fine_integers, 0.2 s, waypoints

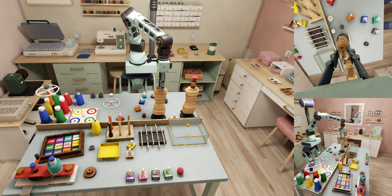R 569 118 1112, 0 1 -100, -100 0 0, 36. Base. Camera 1508 -73 1683, -82 9 -57, 9 100 3
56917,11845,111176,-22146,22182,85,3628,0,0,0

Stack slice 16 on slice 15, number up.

56921,11845,111199,-22067,22260,83,4748,4,-2,0
